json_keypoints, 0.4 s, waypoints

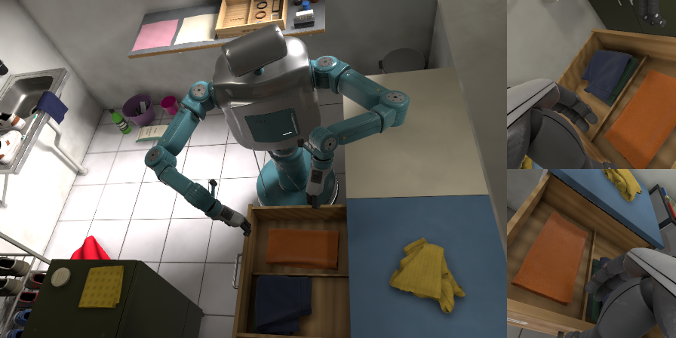R 575 -159 886, -5 -9 -99, 47 88 -11, 53, tips 15 13 124, 22 81 125, 4 81 125. L 537 146 975, -14 6 -99, -90 41 16, 54, tips 15 -13 124, 21 -81 125, 4 -81 125. Base. Camera 1227 186 2121, -58 -18 -79, 2 97 -24
{"right": {"points": [581.7, -147.4, 1005.6, 558.3, -191.0, 890.3, 592.5, -126.6, 882.4], "thumb": [15.2, 12.6, 124.0], "index": [21.5, 81.0, 124.9], "middle": [4.0, 81.1, 125.0]}, "left": {"points": [554.6, 138.7, 1093.3, 504.4, 161.0, 980.5, 570.4, 130.6, 969.1], "thumb": [15.0, -12.5, 124.3], "index": [21.1, -81.0, 125.1], "middle": [4.3, -81.1, 125.1]}, "base": [0.0, 0.0, 0.000]}

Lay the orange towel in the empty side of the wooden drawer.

{"right": {"points": [574.4, -157.7, 1007.7, 554.2, -202.0, 892.0, 584.2, -135.3, 884.6], "thumb": [15.3, 12.4, 124.0], "index": [21.5, 81.2, 124.9], "middle": [4.0, 81.2, 125.1]}, "left": {"points": [539.2, 136.6, 1105.2, 488.3, 159.5, 992.7, 554.4, 128.7, 980.8], "thumb": [15.2, -12.6, 124.2], "index": [21.1, -81.2, 125.1], "middle": [3.6, -79.6, 125.1]}, "base": [0.0, -0.1, 0.000]}
